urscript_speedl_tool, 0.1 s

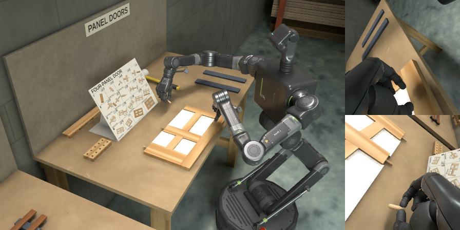R -21 1023 1621, 5 100 -4, -47 -1 -88, 0, tips 18 35 107, 19 54 109, 7 44 65, -10 42 58, -21 41 53. L 253 1034 1481, -24 96 12, -44 0 -90, 14, tips 15 -26 124, 15 -68 125, 6 -43 74, -10 -40 66, -22 -39 60. Base. Camera 1100, 1 57 82, 100 -1 0

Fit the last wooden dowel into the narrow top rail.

speedl(in_tool([0.038, -0.096, 0.016, 0.02, 0.73, 0.06]), a=5) # right
rq_move(255) # right
set_thumb([0.000, 0.000, 0.000]) # right
set_index([0.000, 0.000, 0.000]) # right
set_middle([0.000, 0.000, 0.000]) # right
set_ring([0.000, -0.010, 0.011]) # right
set_little([0.000, -0.002, 0.011]) # right
speedl(in_tool([0.000, 0.000, 0.000, 0.00, 0.00, 0.00]), a=5) # left
rq_move(217) # left
set_thumb([0.000, 0.000, 0.000]) # left
set_index([0.000, 0.000, 0.000]) # left
set_middle([0.000, 0.000, 0.000]) # left
set_ring([0.000, 0.000, 0.000]) # left
set_little([0.000, 0.000, 0.000]) # left
set_base([0.000, 0.000, 0.00])
